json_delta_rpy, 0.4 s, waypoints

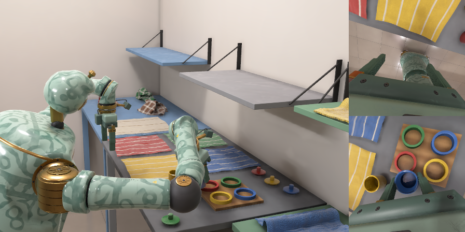R 642 -77 854, 39 21 -90, 43 -90 -2, 53. L 399 210 913, 0 0 -100, 0 -100 0, 110. Base. Camera 66 -1205 1408, 38 89 -26, 92 -39 1

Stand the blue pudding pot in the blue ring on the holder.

{"right": {"position": {"x": 98.5, "y": -54.8, "z": 1.8}, "rotation": {"roll": 0.4, "pitch": -0.5, "yaw": 0.0}, "grip": 0.45}, "left": {"position": {"x": -0.1, "y": 0.1, "z": 0.0}}}
